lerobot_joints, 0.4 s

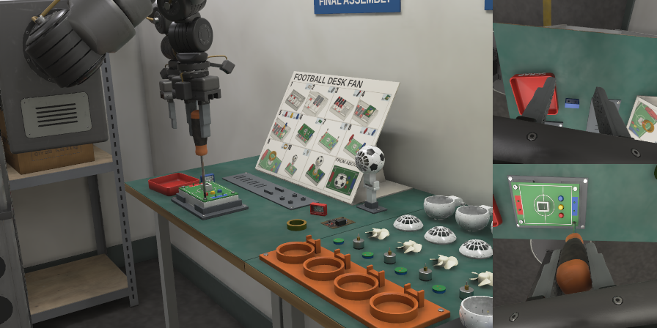R joints 126 0 -115 130 -49 13 13, 349 -43 197, 1 -1 -100, 39 -92 1, 29. L joints 114 47 -119 131 -71 5 80, 411 310 152, 0 0 -100, 100 0 0, 48. Torso joints 725. Base. Camera -32 -1339 469, 34 91 -25, 93 -37 -6
{"right_j1.pos": 125.8, "right_j2.pos": -0.1, "right_j3.pos": -115.1, "right_j4.pos": 129.6, "right_j5.pos": -49.5, "right_j6.pos": 13.2, "right_j7.pos": 13.3, "right_grip.pos": 26, "left_j1.pos": 113.8, "left_j2.pos": 47.1, "left_j3.pos": -119.0, "left_j4.pos": 130.6, "left_j5.pos": -71.3, "left_j6.pos": 5.0, "left_j7.pos": 80.4, "left_grip.pos": 44, "t1.pos": 725.3, "forward.pos": 0.0, "left.pos": 0.0, "turn_left.pos": 0.0}

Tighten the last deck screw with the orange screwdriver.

{"right_j1.pos": 125.1, "right_j2.pos": -0.2, "right_j3.pos": -115.1, "right_j4.pos": 129.3, "right_j5.pos": -50.0, "right_j6.pos": 13.2, "right_j7.pos": 69.8, "right_grip.pos": 19, "left_j1.pos": 113.7, "left_j2.pos": 47.1, "left_j3.pos": -119.0, "left_j4.pos": 130.4, "left_j5.pos": -71.3, "left_j6.pos": 5.0, "left_j7.pos": 80.3, "left_grip.pos": 44, "t1.pos": 725.4, "forward.pos": 0.0, "left.pos": 0.0, "turn_left.pos": 0.0}
